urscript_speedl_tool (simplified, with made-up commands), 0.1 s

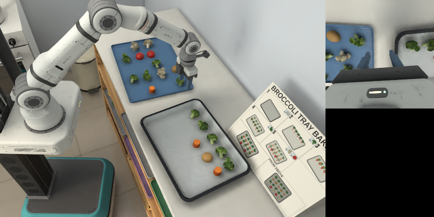R 137 931 912, 1 100 0, 44 0 -90, 57. Base. Camera 1030, 3 78 63, 100 -4 0

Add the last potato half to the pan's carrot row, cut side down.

speedl(in_tool([0.065, -0.222, 0.004, 0.00, 0.00, 0.00]), a=5)
rq_move(123)
set_base([0.000, 0.000, 0.00])
